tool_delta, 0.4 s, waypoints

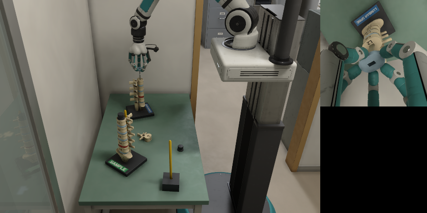R -119 648 1509, -3 100 0, -93 -3 -35, 27, tips 0 -27 146, 28 -9 146, 12 15 146, -11 15 146, -27 -9 146. Base. Camera 1679, 0 51 86, 100 0 0

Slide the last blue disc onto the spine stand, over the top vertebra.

R500500511500500500485t500509496i491501496m498494497r502493497l508502497 B500500500
